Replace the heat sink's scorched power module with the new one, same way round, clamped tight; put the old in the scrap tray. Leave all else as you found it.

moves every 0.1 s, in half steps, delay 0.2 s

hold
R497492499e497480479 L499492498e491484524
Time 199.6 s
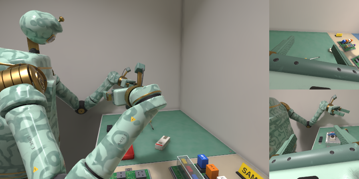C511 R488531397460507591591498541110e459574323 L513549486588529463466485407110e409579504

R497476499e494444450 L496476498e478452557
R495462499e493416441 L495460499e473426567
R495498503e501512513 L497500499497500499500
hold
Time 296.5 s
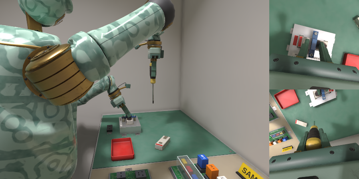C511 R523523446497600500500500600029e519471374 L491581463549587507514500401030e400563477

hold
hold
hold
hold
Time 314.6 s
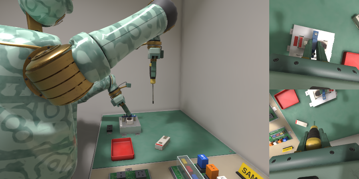C511 R523523446497600501500499600029e521473373 L491580463547588503511497401014e401560480

hold
hold
hold
hold
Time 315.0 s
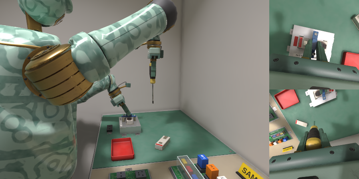C511 R523523446497600501500499600029e521473373 L491580463549587503511497401014e400560479

L500502500
L500504500503502501500
L499504498504504500500
L499502498503502498517
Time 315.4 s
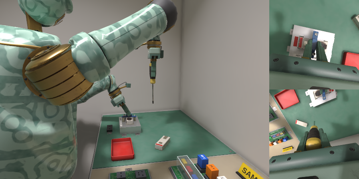C511 R523523445497600501500499600029e521473373 L491581463549587504510498401014e400560479

hold
hold
hold
hold
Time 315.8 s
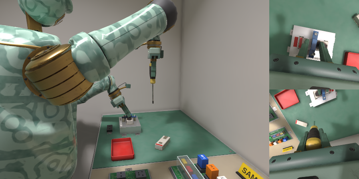C511 R523523445497600501500499600029e521473373 L491581463549587504509500400031e399561479

hold
L496492500
R497498499500502500500 L492480498500502500500
R493502504500508500500 L485464498501502497500
R484506512500518500500 L476452498500504493504
R468512524500538500500 L463452501500508484500
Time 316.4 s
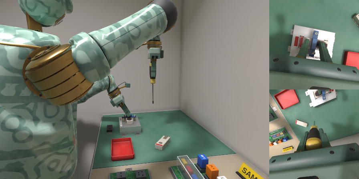C511 R523523446497600501502499600029e521473373 L490578463550587504509500400031e399559481

R451520536500560500500 L453458503499512475524e420506506
R436528549499578498500 L443470506498516466500e387516490
R427532557499590498500 L439480506498518462540e363514477
R429536554502588499500 L440486505499516463500
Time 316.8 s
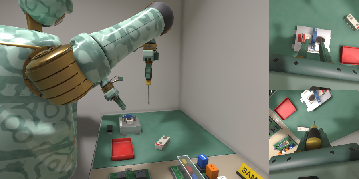C511 R515527452497600502536499593029e517476381 L482569464562578500502499400031e382559482

R440540545502576499500 L448488503501514467500
R460542531502554499500 L466492502500510477500
R476540519502532499500 L480496502501506486500
R489530509501514502500 L491498501
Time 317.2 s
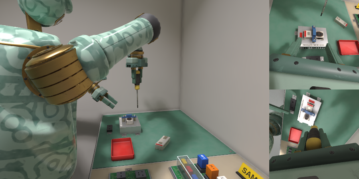C511 R501537464499600504584498554029e510481390 L469566466580559492490499400071e357558477

R497518502
R499508498500502500500
hold
hold
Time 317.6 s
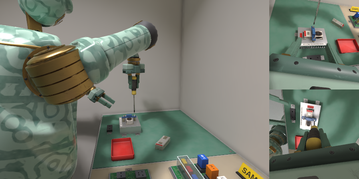C511 R499542465499600504588499548029e510484391 L468566466582557491489500401071e354557476

hold
R500504500500496500500
R500512500500492500500
R500518500500498500500
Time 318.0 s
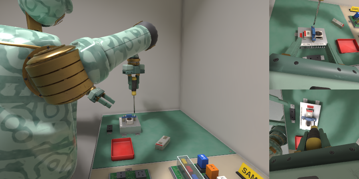C511 R499542465499600504587499549029e510484391 L468566466582557491489500401071e354557476

R501518497502512499500
R501512497502548499500
R499504498500584500500
R500504500498602501500
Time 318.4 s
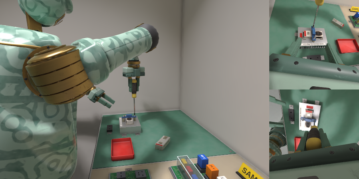C511 R499545465500600506596498528029e511486391 L468566466582557491489500401071e354557476

R500504500498606501500
R500504500500606500500
R499504498500606500500
R499504498500606500500
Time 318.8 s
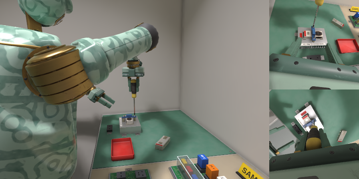C511 R500545465503600505587500452029e510485391 L468566466582557491489500401071e354557476

R500504500500606500500
R500504500500606500500
R500504500500606500500
R500504500500606500500
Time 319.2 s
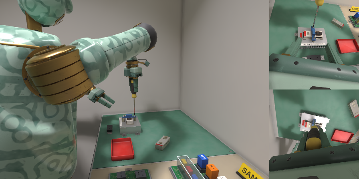C511 R500545465506600502527501404029e509485393 L468566466582557491489500401071e354557476

R500504500500606500500
R500504500500606500500
R499504498500606500500
R499504498500606500500
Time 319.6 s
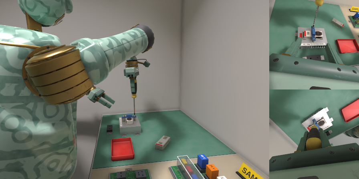C511 R500545465505600499451501413029e507486394 L468566466582557491489500401071e354557476

R500504500500606500500
R500504500500604500500
R498504501500592500500
R500504500500522500500
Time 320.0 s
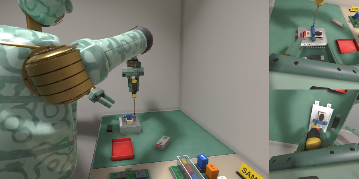C511 R500545465503600497407502464029e506487395 L468566466582557491489500401071e354557476

R500504500500448500500
R500504500501412502500
R500504500501404502500
R500504500501402502500
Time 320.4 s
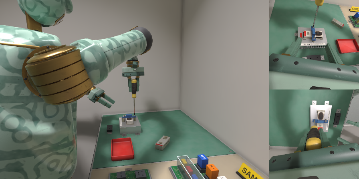C511 R500545465504600497415502447029e506487395 L468566466582557491489500401071e354557476

R500504500500402500500
R498504501500402500500
R500504500501402502500
R500504500501402502500
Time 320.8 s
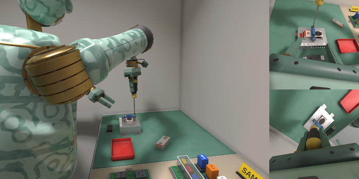C511 R500545465506600500480501402029e507486394 L468566466582557491489500401071e354557476

R500504500501404502500
R497504499500412500500
R497504499500420500500
R499504498501426502500
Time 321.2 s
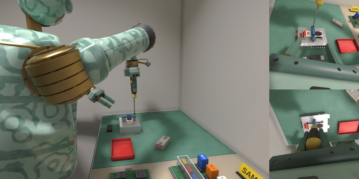C511 R500545465506600503539500408029e508485393 L468566466582557491489500401071e354557476

R500504500501426502500
R500504500501426502500
R500504500500426500500
R499504498500426500500
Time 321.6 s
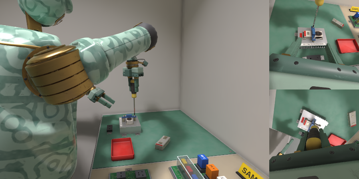C511 R500545465504600505581500442029e510485392 L468566466582557491489500401071e354557476

R499504498500426500500
R499504498500426500500
R500504500498426501500
R500504500498428501500
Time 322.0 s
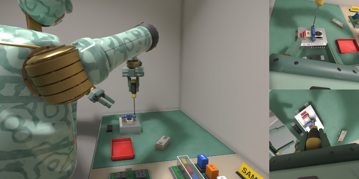C511 R499545465501600506600499500029e511485391 L468566466582557491489500401071e354557476

R499504498500426500500
R499504498500426500500
R499504498500426500500
R499504498500426500500
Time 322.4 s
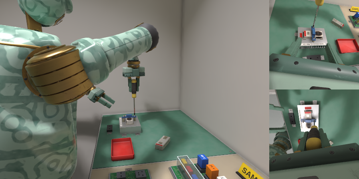C511 R499545465499600505586498551029e511485391 L468566466582557491489500401071e354557476

R499504498500424500500
R499504498498416501500
R499504498498406501500
R499504498501400502500
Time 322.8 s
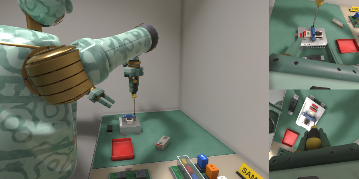C511 R499545465498600503542499591029e510486392 L468566466582557491489500401071e354557476

R501504497501400502500
R502504499500400500500
R500504500500400500500
R500504500500400500500
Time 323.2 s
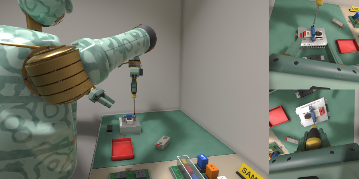C511 R500545465497600500469499595029e508486393 L468566466582557491489500401071e354557476

R500504500500406500500
R500504500500440500500
hold
hold
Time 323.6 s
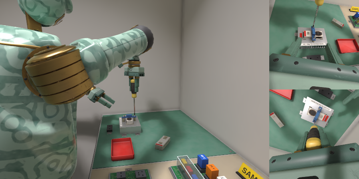C511 R500545465499600498426501567029e506486394 L468566466582557491489500401071e354557476

hold
R499498498
R501488497 L502500499
R509466492500508500500 L506498499500498504500
R522444482500522500500 L514496496500496512485
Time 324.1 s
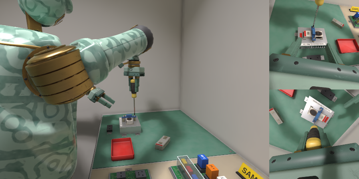C511 R500544465499600497425501566029e506486394 L468566466582557491489500401071e355557476

R547434462500548500500 L531496493498490524500
R571434444500570500500 L546496491497482539473
R585440436498582501500 L555492491499478545500
R584450434498582501500 L553488492499480545497
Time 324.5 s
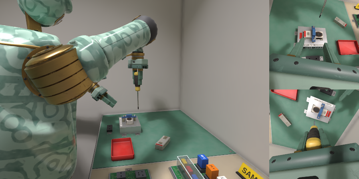C511 R509532457498600499450500587029e513478386 L474565465571570496497497400033e372557482

R563464449500564500500 L539488495500484535500
R539476468499542498500 L524490497502488522500
R515488486499520498500 L509496499502494511500
R502496496
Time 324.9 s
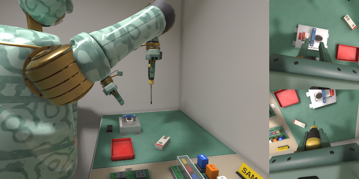C511 R524523446497600501498499600029e520473374 L484563463550587503510498400030e397549488

hold
hold
hold
hold
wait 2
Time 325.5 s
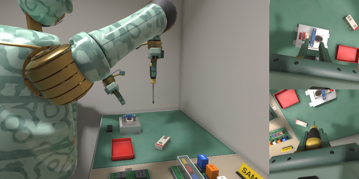C511 R524523446497600501499499600029e521472373 L484563463549587503510498401030e398548488

L499500498
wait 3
R500498500 L504512500
L510528501
L517548501
L522560501e500544469
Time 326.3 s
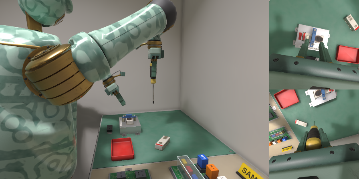C511 R524523446497600501499499600029e521472374 L486568463549587503510498401030e398550487

L523560500e502542468
L521550499500500500500e504532475
L514534501
L509518499
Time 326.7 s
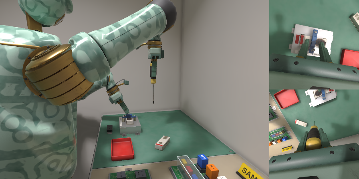C511 R524523446497600501499499600029e521472374 L490580463549587503510498401030e399558481

L503506501
hold
hold
L499498498500500500470
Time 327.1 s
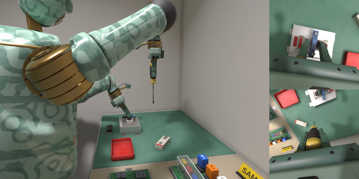C511 R524523446497600501499499600029e521472374 L491582463549587503510498401030e399559480

hold
hold
L500500500
hold
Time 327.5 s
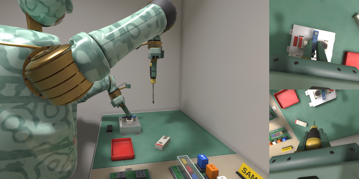C511 R524523446497600501499499600029e521473374 L491581463549587503510498401014e399559480

hold
L499498498
L499494498
L499490498
L497486499
L498486501
L500486500
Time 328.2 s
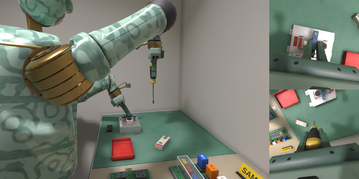C511 R524523446497600501499499600029e521473374 L491580463549587503510498401014e400559481

L499490498
L499494498
hold
hold
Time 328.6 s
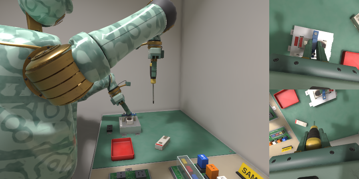C511 R524523446497600501499499600029e521473374 L491578463549587503510498401014e400558481

hold
L499496498497500495500
L497494499491500489500
L497492502484500481500
L497488502479500473500
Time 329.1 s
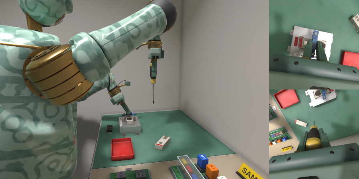C511 R524523446497600501499499600029e521473374 L491578463552585501510495401014e398558481

L495484503474500469500e436528482
L494482501472502465500
L493484504475500466500
L493484504477500469500
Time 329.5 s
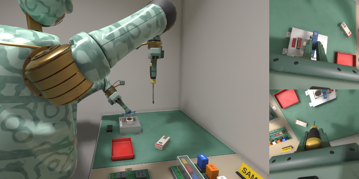C511 R524523446497600501499499600029e521472373 L490574464572568484505472404014e385563478

L497488502482500478500
L498492501489500486500
R499498498
hold
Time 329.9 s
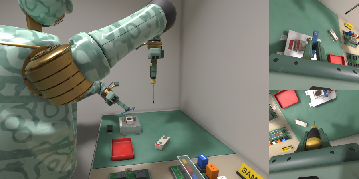C511 R524523446497600501499499600029e521472374 L489572465580555478501461408014e377566475

hold
L484502496506504506500
L466506490515510514500
L441510484529520525500e482468529
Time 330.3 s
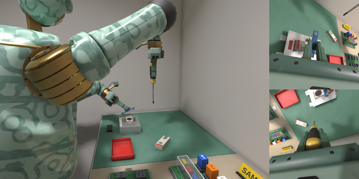C511 R524523446497600501499499600029e521472373 L487573465579558478500464407014e376566475

L421516480539528535500
L412528478541530538500
L417538482539526535500
L439552487529520525500
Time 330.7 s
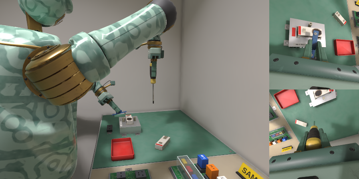C511 R524523446497600501499499600029e521472373 L473577461561577482489487402014e371557482

L465564493516512516500
L484562496508506509500
L495550499e491524477
L499532498e493518484
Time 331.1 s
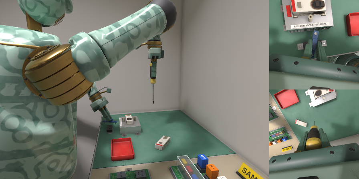C511 R524523446497600501499499600029e521472373 L464591459548587489479499402014e368557482

L499516498500500500517e495508491
Le496502498
hold
hold
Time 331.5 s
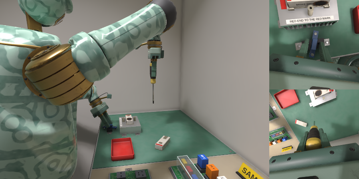C511 R524523446497600501499499600029e521472373 L464594459548587489479499402031e367559479

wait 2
L496486500
L492470502500498500506
L495444503499496503500
L508422505500492507528
